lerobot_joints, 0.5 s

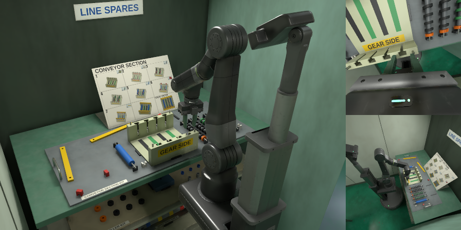R joints -4 12 114 1 55 8, 366 -44 158, 0 1 -100, -9 -100 -1, 36. Torso joints 479. Base. Camera -639 606 873, 76 -42 -49, -48 -88 1
{"j1.pos": -3.6, "j2.pos": 11.5, "j3.pos": 113.7, "j4.pos": 0.7, "j5.pos": 54.5, "j6.pos": 8.3, "grip.pos": 33, "t1.pos": 478.6, "forward.pos": 0.0, "left.pos": 0.0, "turn_left.pos": 0.0}

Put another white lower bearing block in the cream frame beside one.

{"j1.pos": 14.4, "j2.pos": 16.8, "j3.pos": 107.3, "j4.pos": -0.1, "j5.pos": 55.7, "j6.pos": 11.8, "grip.pos": 33, "t1.pos": 478.6, "forward.pos": 0.0, "left.pos": 0.0, "turn_left.pos": 0.0}
